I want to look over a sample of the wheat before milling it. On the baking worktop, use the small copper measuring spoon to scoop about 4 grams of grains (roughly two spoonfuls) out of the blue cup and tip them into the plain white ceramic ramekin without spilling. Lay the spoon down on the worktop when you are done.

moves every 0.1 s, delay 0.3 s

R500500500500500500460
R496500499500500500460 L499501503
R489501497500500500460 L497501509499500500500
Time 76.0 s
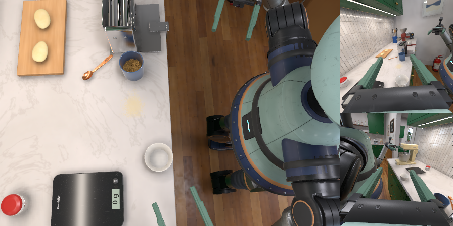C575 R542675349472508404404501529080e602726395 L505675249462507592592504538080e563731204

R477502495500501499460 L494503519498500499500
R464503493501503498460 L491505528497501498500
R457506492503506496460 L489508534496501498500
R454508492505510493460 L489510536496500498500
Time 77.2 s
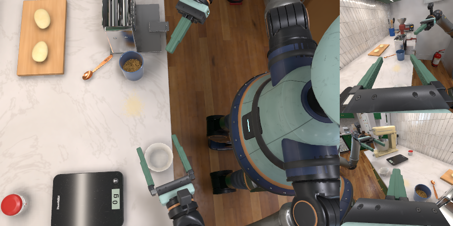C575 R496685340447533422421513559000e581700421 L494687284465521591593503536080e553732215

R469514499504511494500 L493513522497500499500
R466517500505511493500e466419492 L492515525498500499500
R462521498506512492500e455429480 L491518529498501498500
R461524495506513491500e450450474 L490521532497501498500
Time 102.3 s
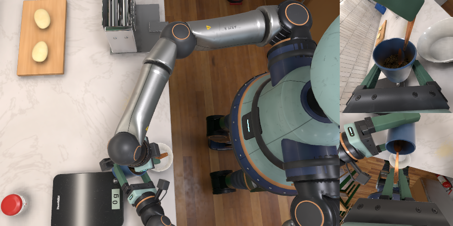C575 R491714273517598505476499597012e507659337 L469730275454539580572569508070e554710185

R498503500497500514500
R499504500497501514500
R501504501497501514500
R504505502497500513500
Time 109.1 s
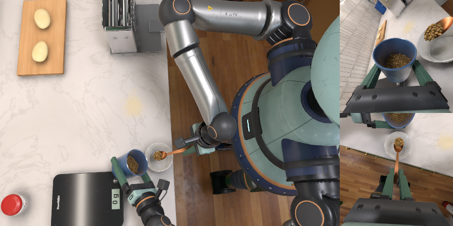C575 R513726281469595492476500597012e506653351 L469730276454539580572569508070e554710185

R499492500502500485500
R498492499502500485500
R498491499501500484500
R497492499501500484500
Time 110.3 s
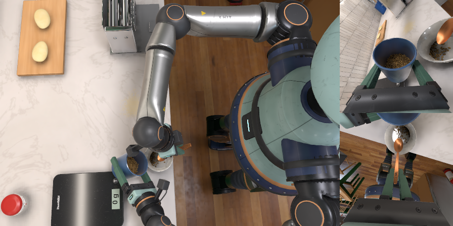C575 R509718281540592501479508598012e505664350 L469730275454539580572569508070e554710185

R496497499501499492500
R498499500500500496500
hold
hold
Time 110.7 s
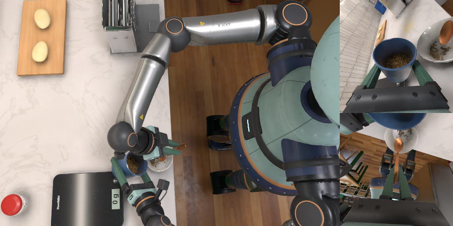C575 R507716281554584504480509598012e505667343 L469730275454539580572569508070e554710185

hold
R501493500
R503485500501500501500
R505476500501499506500
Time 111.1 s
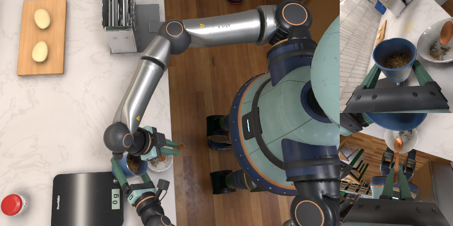C575 R507716281555584503480509598012e505668343 L469730275454539580572569508070e554710185

R505471498501499511500
R499474496501499515500
R492484493501499516500
R483497491501499515500
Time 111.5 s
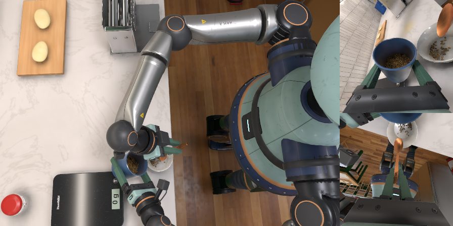C575 R508707280547588504479506598012e506661344 L469730275454539580572569508070e554710185

R476507491501499513500
R474516492
R475522493
R478524494500500502500
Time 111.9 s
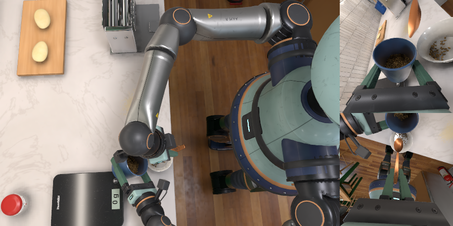C575 R500705277525597507476499597012e507654341 L469730276454539580572569508070e554710185

R482521495499500505500
R486517497498500509500
R489515498497501512500
R492510498496501513500
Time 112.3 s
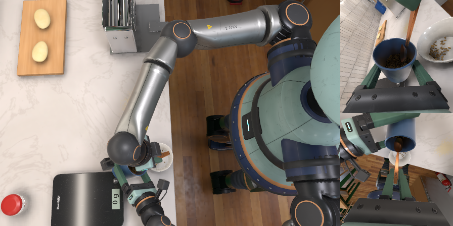C575 R492713274522597506476499597012e508658336 L469730275454539580572569508070e554710185

R495506499496500513500
R497504500497500514500
R498503500497501514500
R500503500497501513500
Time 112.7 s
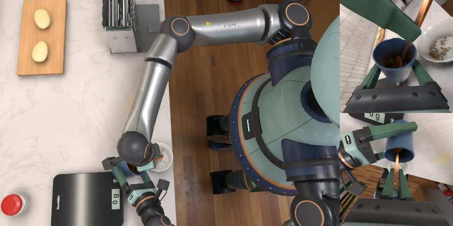C575 R488718273503600501476500597012e507657341 L469730275454539580572569508070e554710185

R501504501497501513500
R504505501497500513500
R508504502498500513500
R512502503498500511500
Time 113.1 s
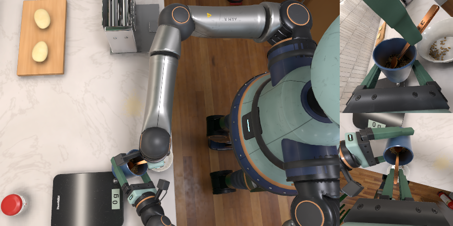C575 R488720273480598495477500597012e506654346 L469730275454539580572569508070e554710185

R513500504498500508500
R510499504499500505500e502492503
R507499502500500503500e502493500
Re501496499
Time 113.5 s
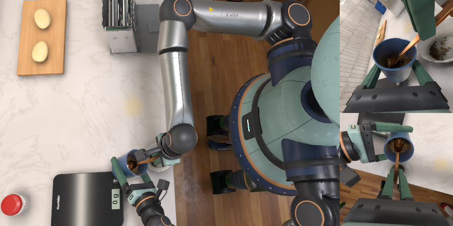C575 R492720274466594492476500597012e507651349 L469730275454539580572569508070e554710185

hold
hold
hold
hold
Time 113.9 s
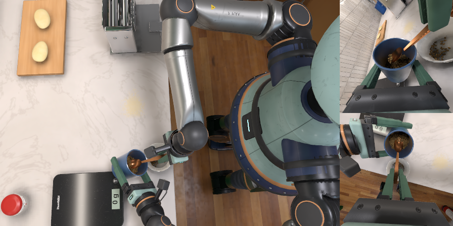C575 R494720275464593492476500597012e508649349 L469730275454539580572569508070e554710185

R502499500
R504499501
R507499502
R509500503
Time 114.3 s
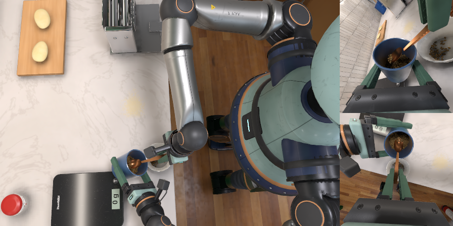C575 R495720275464593492476500597012e508649349 L469730275454539580572569508070e554710185

R513500503
R516500504
R517500504
R517500504
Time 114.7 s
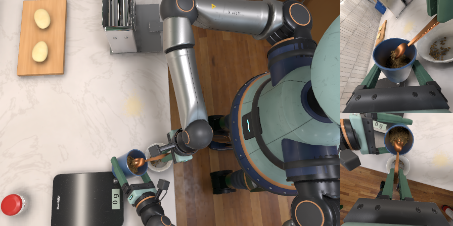C575 R498720276464593492476500597012e508648349 L469730275454539580572569508070e554710185

R517500505
R517501505
R516503506
R514507506
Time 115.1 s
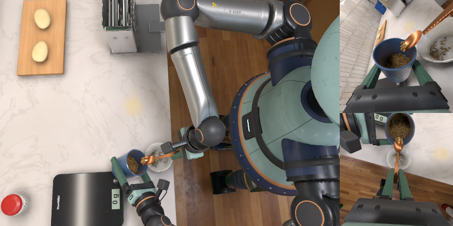C575 R506720278464593491476500597012e508647350 L469730275454539580572569508070e554710185

R510511506
R508514504500500499500
R506511503501500497500
R503506502501500494500
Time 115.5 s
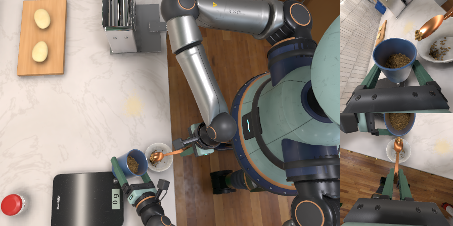C575 R511723281464593491476500597012e508647349 L469730276454539580572569508070e554710185

R501500501501500489500
R501495500501500486500
R499493500502500485500
R499492500502499485500
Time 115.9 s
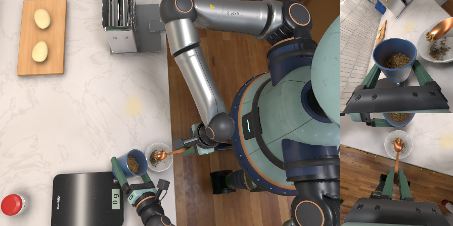C575 R513726282473596493476501597012e507650351 L469730275454539580572569508070e554710185

R498492500501499484500
R498492499501500484500
R497492499502500485500
R497492499502500485500
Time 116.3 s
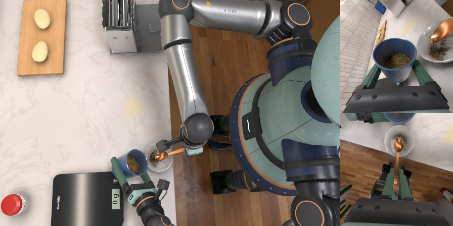C575 R513723282496600496476503597012e506654355 L469730275454539580572569508070e554710185

R496493499501500485500
R495493499501499484500
R495493499502499484500
R494494499502500485500
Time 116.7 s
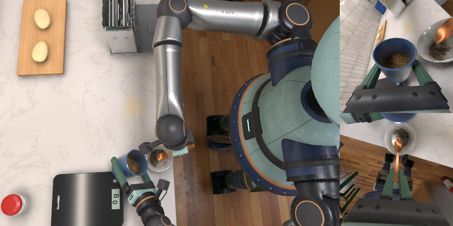C575 R511720281520598499478506597012e505659353 L469730275454539580572569508070e554710185

R493495499502500485500
R493495499501500485500
R494496499501500488500
R496498500501500492500
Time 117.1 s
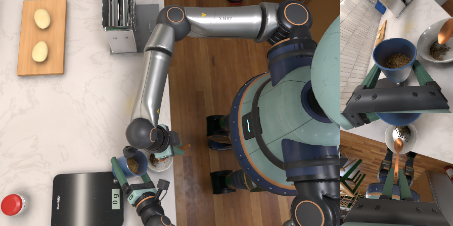C575 R509717281543590502479508598012e505664348 L469730275454539580572569508070e554710185

R498499500501500496500
hold
hold
hold
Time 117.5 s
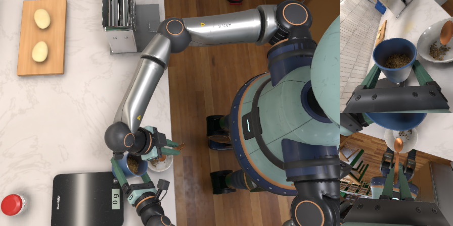C575 R507716281555584503481509598012e505667343 L469730275454539580572569508070e554710185

R500493502
R499484504
R497472508499499503500
R494464514499499506500
R487463520499499510500
